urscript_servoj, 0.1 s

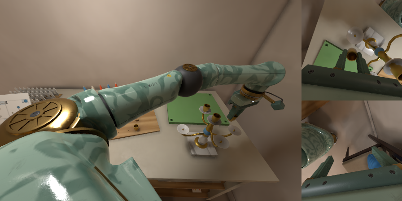R joints -2 8 25 113 139 138 72, 304 -399 771, 0 0 -100, 58 -82 0, 110. L joints 97 0 -95 34 128 -107 137, 627 78 1004, -1 1 -100, -94 35 1, 27. Torso joints 346. Base. Head 50 41. Camera 117 64 1390, 48 58 -66, 77 -64 0
servoj([-0.0408, 0.1391, 0.4309, 1.9761, 2.4242, 2.4113, 1.2568]) # right
rq_move(0) # right
servoj([1.6847, 0.0012, -1.6505, 0.5930, 2.2301, -1.8628, 2.3920]) # left
rq_move(192) # left
set_torso([0.346])
set_base([0.000, 0.000, 0.0000])
set_head([0.8742, 0.7168])

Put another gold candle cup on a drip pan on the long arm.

servoj([-0.0413, 0.1390, 0.4307, 1.9771, 2.4241, 2.4116, 1.2568]) # right
servoj([1.6720, -0.0061, -1.6518, 0.5980, 2.2162, -1.8432, 2.3930]) # left
rq_move(214) # left
set_base([0.000, 0.000, -0.0003])
